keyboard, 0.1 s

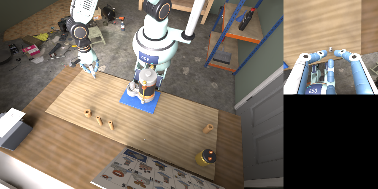R -252 572 547, 0 100 0, -41 0 91, 22, tips 0 -19 146, 16 10 147, -16 10 147. Base. Camera 1438, 3 82 57, 100 -4 0

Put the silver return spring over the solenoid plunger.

> s1 e4
